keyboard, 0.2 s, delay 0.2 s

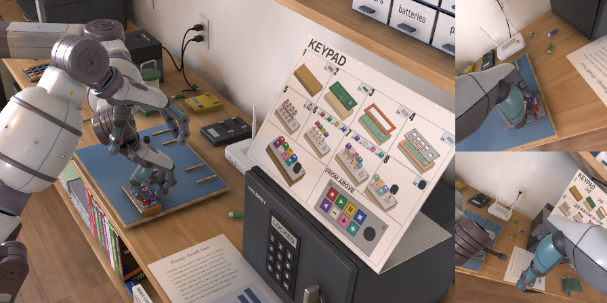R -163 678 1009, 0 100 0, 92 0 40, 119, tips 21 -14 152, 30 130 154, 6 130 155. L -186 957 1159, -15 98 -13, -78 -19 -60, 3, tips 24 -40 133, 27 -73 136, 9 -55 81. Camera 1018, 1 57 82, 100 -1 0

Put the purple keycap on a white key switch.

L> f2 x3
